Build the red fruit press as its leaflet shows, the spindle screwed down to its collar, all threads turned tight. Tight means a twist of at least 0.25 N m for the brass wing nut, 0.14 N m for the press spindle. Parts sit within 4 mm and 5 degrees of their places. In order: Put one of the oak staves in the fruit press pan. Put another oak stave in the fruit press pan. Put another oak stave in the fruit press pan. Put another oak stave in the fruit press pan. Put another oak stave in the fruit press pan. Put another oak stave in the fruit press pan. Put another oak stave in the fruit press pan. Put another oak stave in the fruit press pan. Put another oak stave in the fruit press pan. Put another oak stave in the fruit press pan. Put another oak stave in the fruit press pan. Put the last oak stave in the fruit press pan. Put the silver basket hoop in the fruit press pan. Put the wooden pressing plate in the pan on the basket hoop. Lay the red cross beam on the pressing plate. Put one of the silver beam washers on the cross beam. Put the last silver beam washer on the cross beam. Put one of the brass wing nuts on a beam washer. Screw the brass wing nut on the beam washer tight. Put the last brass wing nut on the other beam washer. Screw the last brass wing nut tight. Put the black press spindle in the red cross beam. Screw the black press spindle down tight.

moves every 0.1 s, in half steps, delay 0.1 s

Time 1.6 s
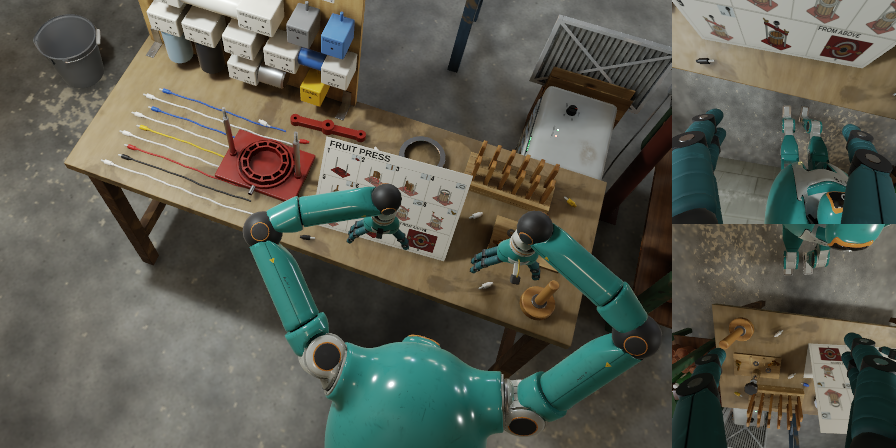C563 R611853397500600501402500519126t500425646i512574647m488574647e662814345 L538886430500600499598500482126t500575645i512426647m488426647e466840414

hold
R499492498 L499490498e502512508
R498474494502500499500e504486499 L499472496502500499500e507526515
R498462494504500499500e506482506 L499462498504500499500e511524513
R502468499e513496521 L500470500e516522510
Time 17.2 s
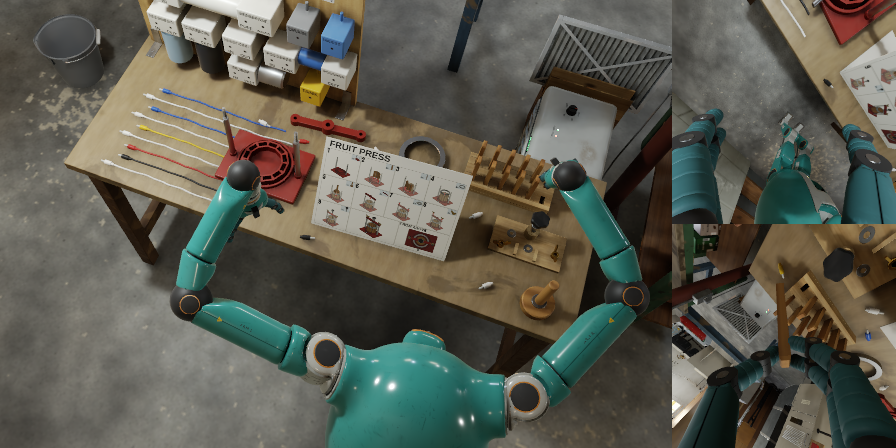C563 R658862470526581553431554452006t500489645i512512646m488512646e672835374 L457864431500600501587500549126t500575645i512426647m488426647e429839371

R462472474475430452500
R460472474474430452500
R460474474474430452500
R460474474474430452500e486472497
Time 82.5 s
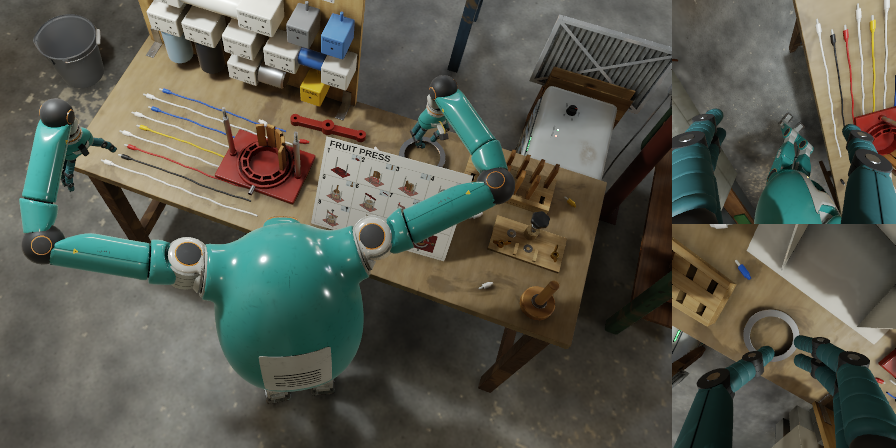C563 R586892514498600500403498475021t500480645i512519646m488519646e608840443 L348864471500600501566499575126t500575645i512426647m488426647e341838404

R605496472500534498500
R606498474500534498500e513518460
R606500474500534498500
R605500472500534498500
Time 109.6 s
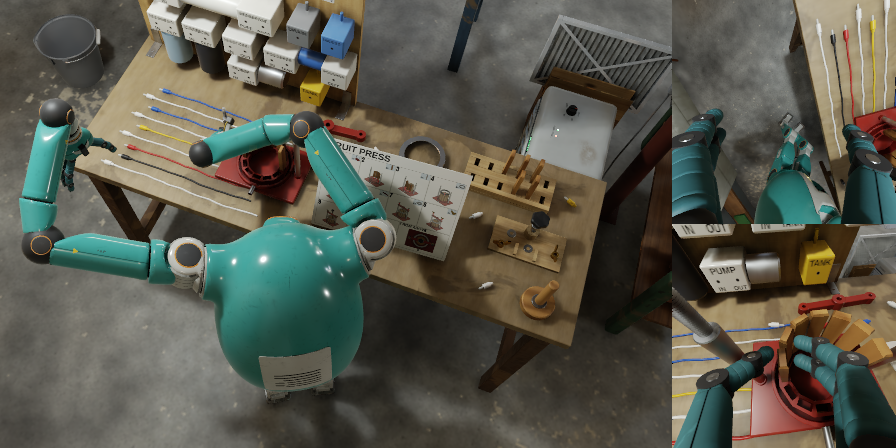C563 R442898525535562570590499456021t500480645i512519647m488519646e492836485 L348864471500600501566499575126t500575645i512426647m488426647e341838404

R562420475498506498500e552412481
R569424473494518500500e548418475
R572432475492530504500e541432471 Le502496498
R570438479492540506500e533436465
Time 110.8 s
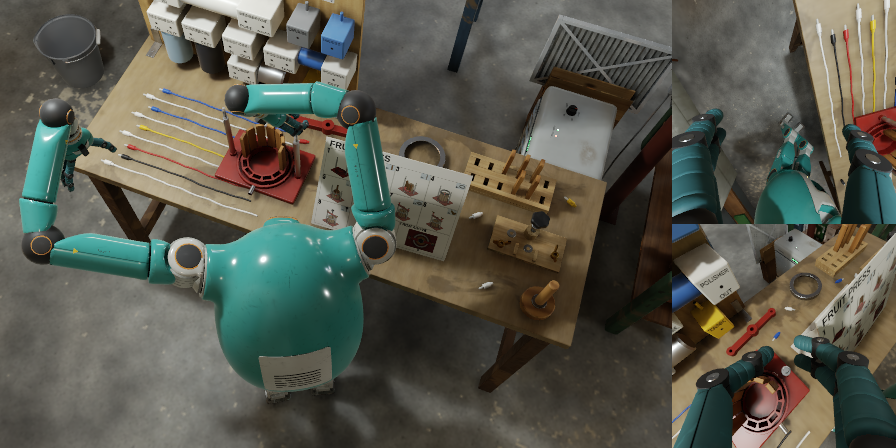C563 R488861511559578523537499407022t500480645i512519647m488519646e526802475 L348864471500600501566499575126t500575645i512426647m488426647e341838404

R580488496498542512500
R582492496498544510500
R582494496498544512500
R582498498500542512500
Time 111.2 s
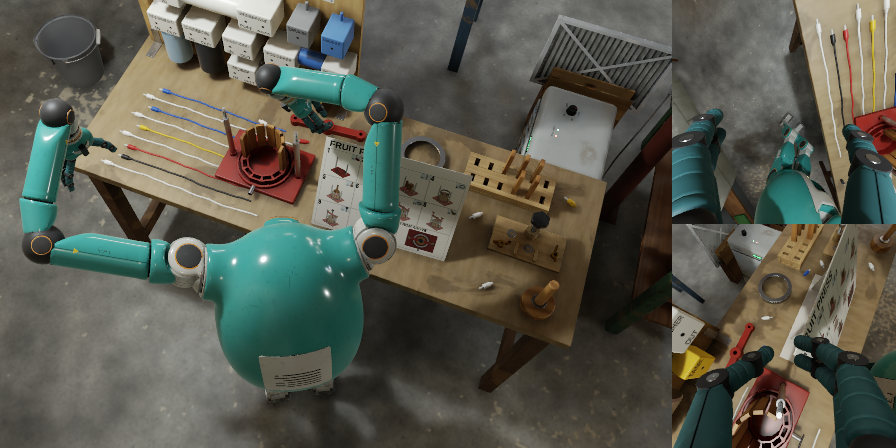C563 R506859510555583503506499400022t500480645i512519647m488519646e543802475 L348864471500600501566499575126t500575645i512426647m488426647e341838404

R582500498500542512500
R582504498502544510500e574508483
R584506498504544510500
R582506498504542512500
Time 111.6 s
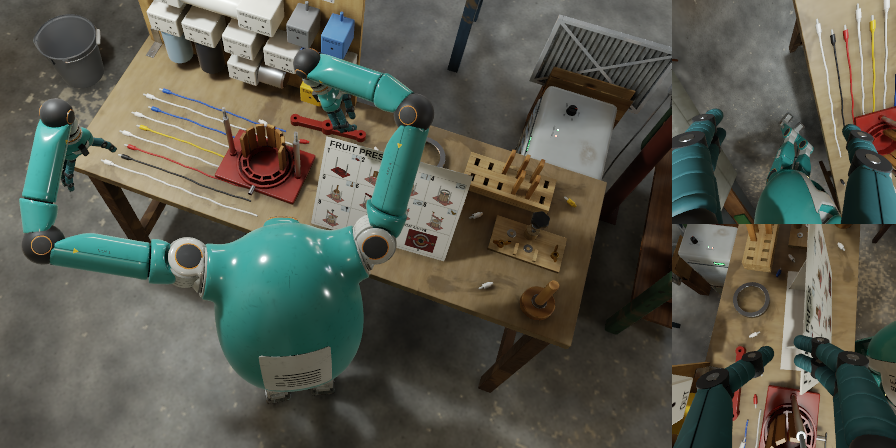C563 R522860509547588488477499403022t500480645i512519647m488519646e555804473 L348864471500600501566499575126t500575645i512426647m488426647e341838404

R582508498504542512500
R584512498506542510500
R584514498508542508500
R582514496508542508500
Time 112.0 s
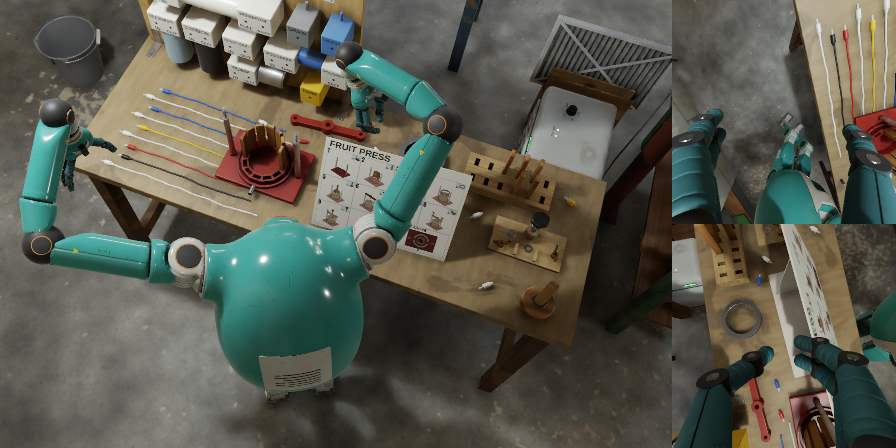C563 R540862508533592479447499415022t500480645i512519647m488519646e573808467 L348864471500600501566499575126t500575645i512426647m488426647e341838404

R580516496508542510500e571544469
R580518496510542508500e571552469
R580518494510542506500
R580518492510542506500
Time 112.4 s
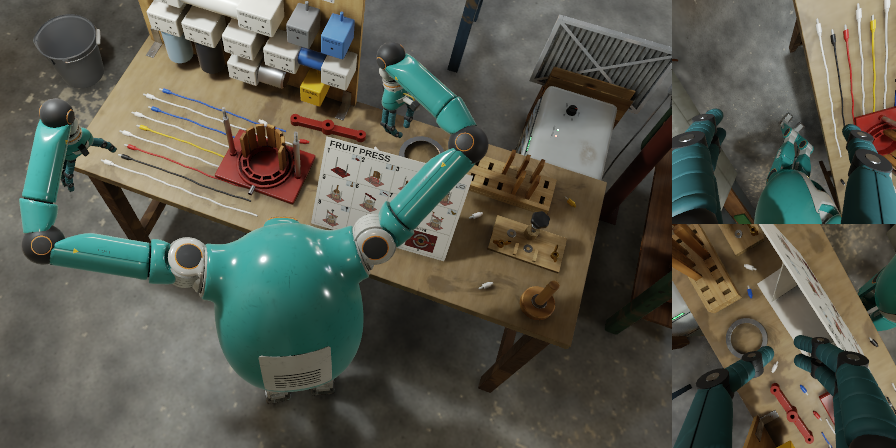C563 R558866508519595476423499437022t500480645i512519647m488519646e589818460 L348864471500600501566499575126t500575645i512426647m488426647e341838404

R580522492510542506500
R580522492512544504500
R578522492512542504500
R578522490512542502500
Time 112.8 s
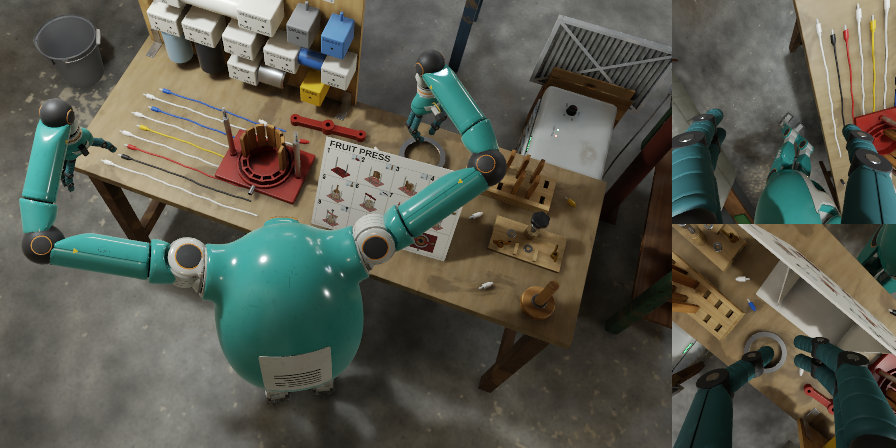C563 R578871506506598481405499469022t500480645i512519647m488519646e603831448 L348864471500600501566499575126t500575645i512426647m488426647e341838404

R578522488512542500500
R578524488514542500500
R578524488514542500500
R578524488512544498500
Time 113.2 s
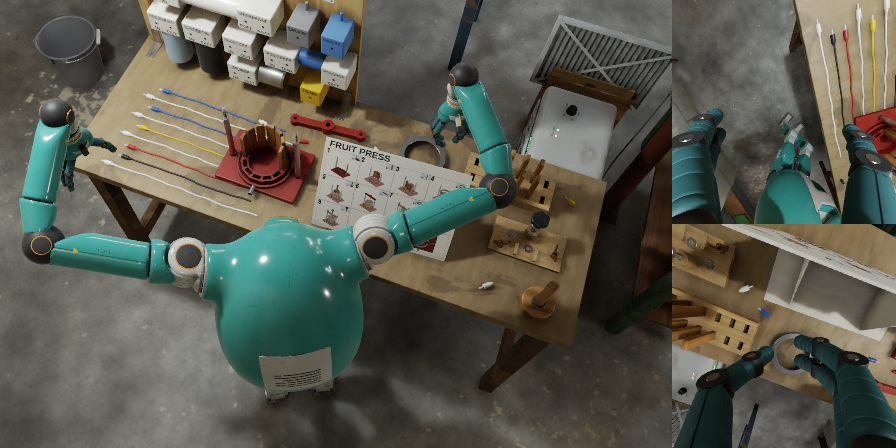C563 R593876504500599488400500497022t500480645i512519647m488519646e608839441 L348864471500600501566499575126t500575645i512426647m488426647e341838404

R580522488512542498500
R586524486512538498500e511524458
R594526484510532496500
R600524484506520496500
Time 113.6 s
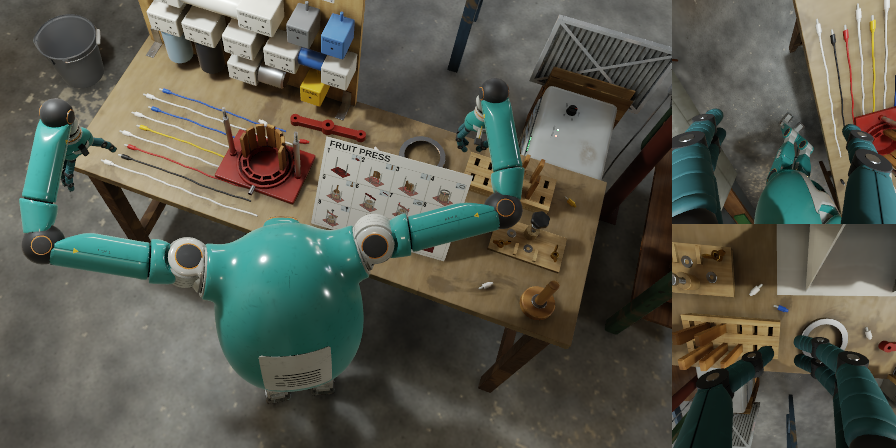C563 R611881501498600497404499528022t500480645i512519647m488519646e612847432 L348864471500600501566499575126t500575645i512426647m488426647e341838404

R602522486
R604526484
R602530486500500498500
R598536486
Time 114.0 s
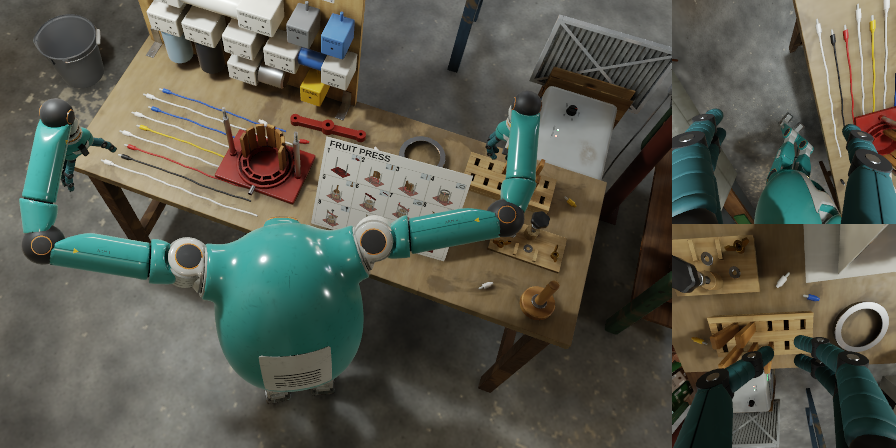C563 R637887497499600500407500537022t500480645i512519647m488519646e613847429 L348864471500600501566499575126t500575645i512426647m488426647e341838404

R586540486
R556542491e500504512
R524540498
R506524502502500500500
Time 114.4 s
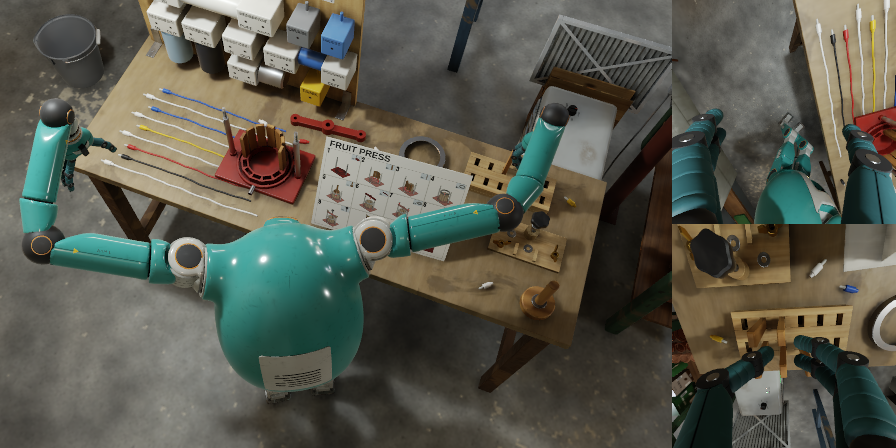C563 R652895494500600499407500537022t500480645i512519647m488519646e612847432 L348864471500600501566499575126t500575645i512426647m488426647e341838404

R502508500
hold
hold
R496514500
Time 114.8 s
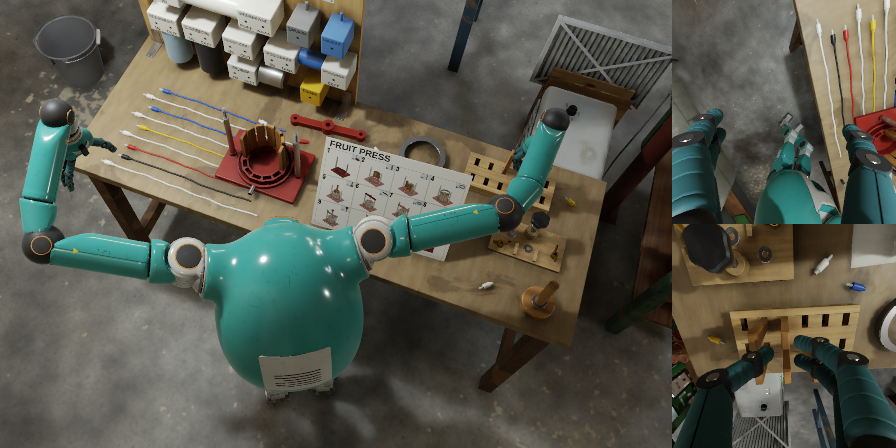C563 R653898494500600500407500537022t500480645i512519647m488519646e613847432 L348864471500600501566499575126t500575645i512426647m488426647e341838404

R494530500
R496534500
R500532500
R500528500
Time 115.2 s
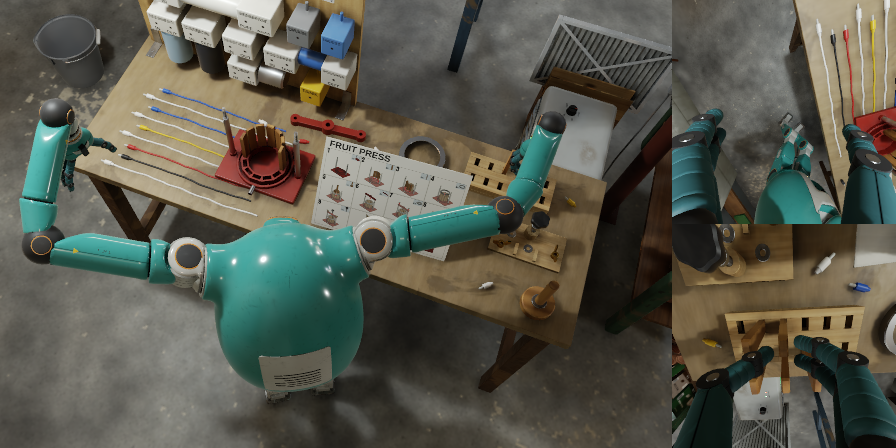C563 R652904494500600500407500537022t500480645i512519647m488519646e613848431 L348864471500600501566499575126t500575645i512426647m488426647e341838404

R500522500
R500512500
hold
hold
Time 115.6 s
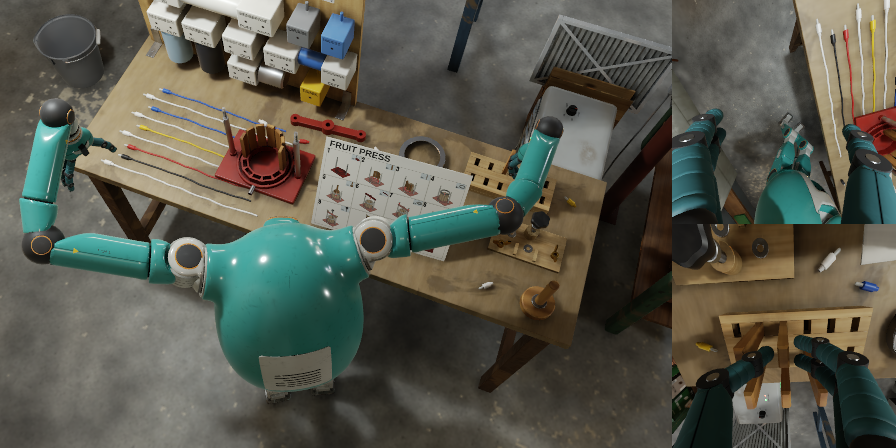C563 R652908494500600500407500537022t500480645i512519647m488519646e613848430 L348864471500600501566499575126t500575645i512426647m488426647e341838404

Rt500503501i500495500m500497501
R500500500t500504501m500496501
Rt500504500i500494500m500496500
Rt500506500i500494500m500494500
Rt500506500i500494500m500494500
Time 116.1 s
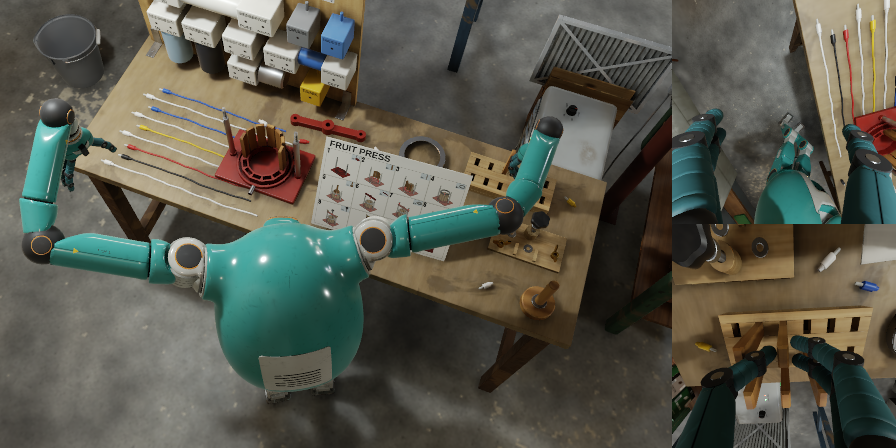C563 R652908494500600500407500537014t500484646i512514647m488515647e613848430 L348864471500600501566499575126t500575645i512426647m488426647e341838404

Ri500494500
Rt500505498i500495498m500496498
Rt500516492i500487494m500488494
Rt500526485i500480489m500480490
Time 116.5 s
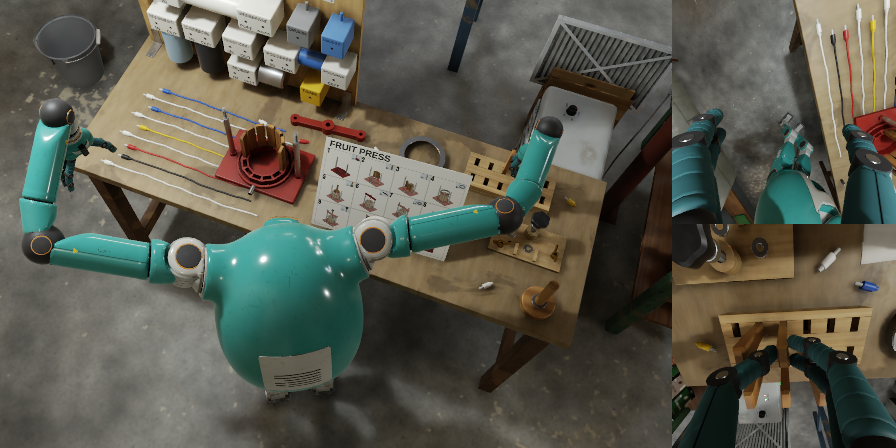C563 R652908494500600500407500537009t500486647i512511648m488512648e613848430 L348864471500600501566499575126t500575645i512426647m488426647e341838404

Rt500529483i500478488m500478489
Ri500477488m500478489
hold
hold
R500478500
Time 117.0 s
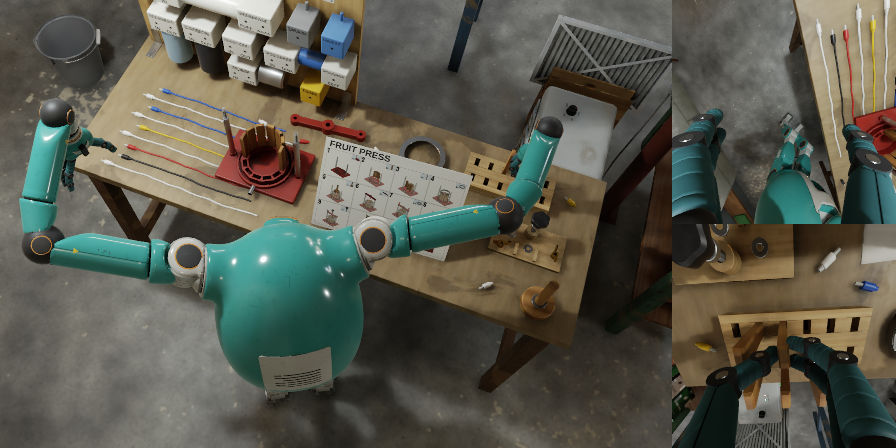C563 R652908494500600500407500537006t500488645i512510647m488511646e613848430 L348864471500600501566499575126t500575645i512426647m488426647e341838404

R498454500
R492438502
R478436502498498500500
R444448507498494500500
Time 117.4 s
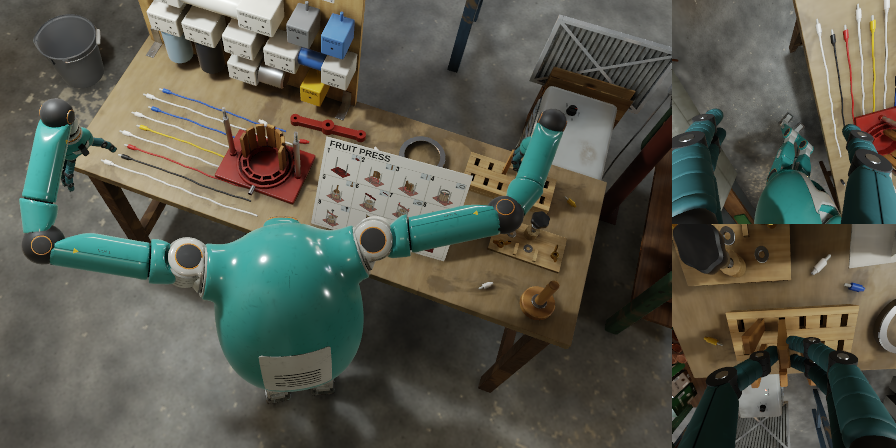C563 R650896494500600500407500537006t500488645i512510647m488511646e613847430 L348864471500600501566499575126t500575645i512426647m488426647e341838404

R412464512500494500500
R396480514500494500500e504514480
R390492514500492500500e504512492
R390498518500492500500e500502498
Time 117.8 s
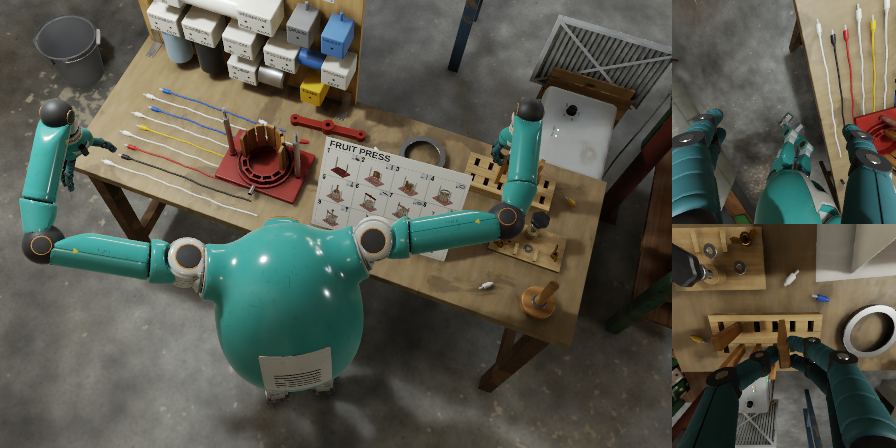C563 R629891497501600500405501532006t500488645i512510647m488511646e613849426 L348864471500600501566499575126t500575645i512426647m488426647e341838404

R390500520498494502500e498494510
R390500524498494502500e496490524
R393496528500492502500e495482530
R395496528500492502500e491476538
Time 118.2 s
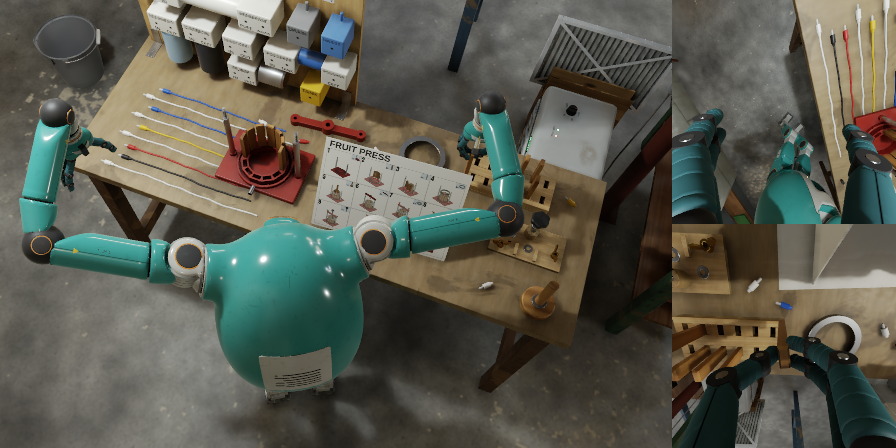C563 R608890502501600500404501528006t500488645i512510647m488511646e613848429 L348863471500600501566499575126t500575645i512426647m488426647e341838404

R395490530500494502500e487472544
R397488532498494502500
R399486534500492502500
R399482534500492502500
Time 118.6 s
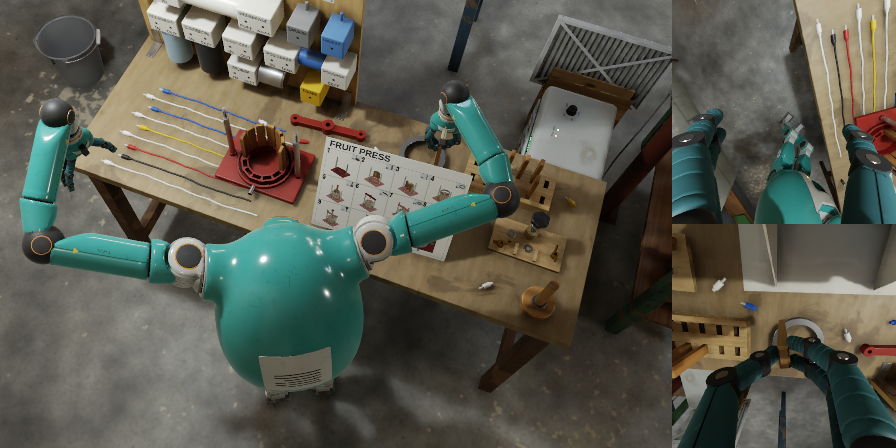C563 R582887510501600500402501521006t500488645i512510647m488511646e609840442 L348864471500600501566500575126t500575645i512426647m488426647e341838404

R399480534500494502500
R399476536500494500500
R403470534500492500500
R403466532500492502500e447456559
